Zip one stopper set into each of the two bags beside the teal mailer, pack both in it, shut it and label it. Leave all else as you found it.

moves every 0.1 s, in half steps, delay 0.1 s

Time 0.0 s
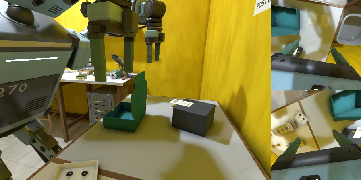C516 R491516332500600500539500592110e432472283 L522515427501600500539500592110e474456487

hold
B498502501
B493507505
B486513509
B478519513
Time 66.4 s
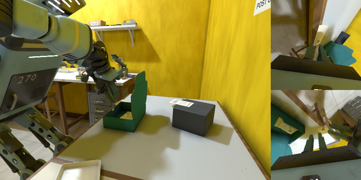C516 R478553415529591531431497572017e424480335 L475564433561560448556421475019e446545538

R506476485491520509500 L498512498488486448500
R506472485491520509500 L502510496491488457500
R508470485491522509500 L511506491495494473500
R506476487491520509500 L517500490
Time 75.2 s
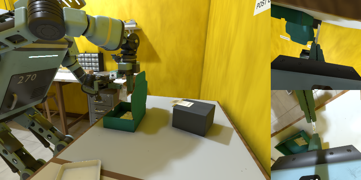C516 R494550420500600500553500585000e436480372 L485545428585500447553500585001e419575526

hold
R496498499498514498500
R494496499498530498500
R492494497497542496500
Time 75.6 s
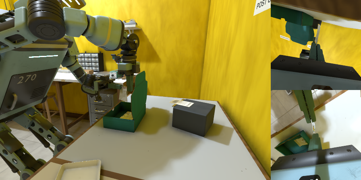C516 R494550420501600499557500582000e436479372 L485545428585500447553500585001e419575526

R490492499497544496500
R490494503496530498500
R489498507498514498500
R489502509
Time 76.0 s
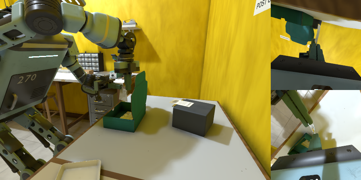C516 R492548420503600496578500563000e434475372 L485545428585500447553500585001e419575526

R491500507e497490506
hold
hold
hold
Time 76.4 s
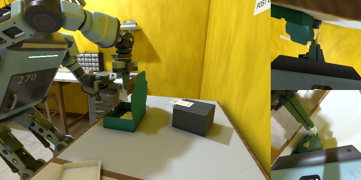C516 R490548422504600496579500562000e434474372 L485545428585500447553500585001e419575526

R506500499502492502500
R511500495502482502500
R515502494504470502500
R515504496503462504500
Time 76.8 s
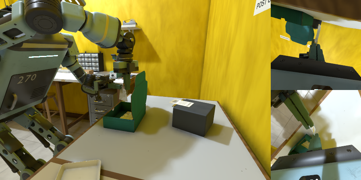C516 R491548421503600497574500567000e434475372 L485545428585500447553500585001e419575526

R512504498501464504500
R510502499502472502522
R506500501502484502500
R502500500
